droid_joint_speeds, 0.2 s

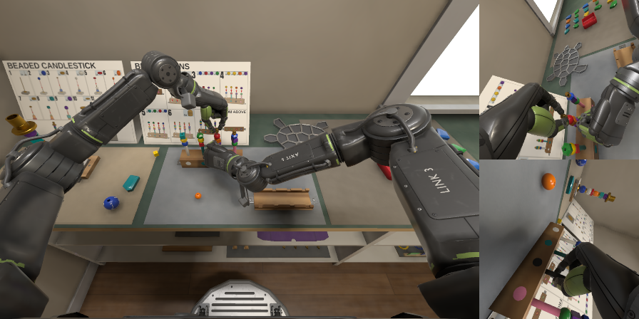R joints 87 13 -123 99 -15 -47 43, 548 71 72, 92 0 -40, 1 100 1, 0, tips 12 39 124, 16 57 125, 7 46 63, -10 42 56, -22 42 51. L joints 71 30 -57 86 78 -74 -12, 553 72 171, 1 1 -100, -50 87 0, 1, tips 18 -36 125, 17 -58 126, 7 -45 63, -10 -43 56, -22 -41 51. Torso joints 398. Base. Head 0 50. Camera 98 0 561, 64 0 -77, 0 -100 0

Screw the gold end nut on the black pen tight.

[0.01, 0.01, 0.00, 0.02, 0.01, -0.01, -0.01, 1.00, 0.000, 0.000, 0.000, 0.000, 0.000, 0.000, 0.000, 0.000, 0.000, 0.000, 0.000, 0.000, 0.000, 0.000, 0.000, -0.02, 0.01, 0.00, 0.01, -0.01, 0.01, 0.00, 1.00, 0.000, 0.000, 0.000, 0.000, 0.000, 0.000, 0.000, 0.000, 0.000, 0.000, 0.000, 0.000, 0.000, 0.000, 0.000, 0.000, 0.000, 0.000, 0.00, 0.00, 0.00]
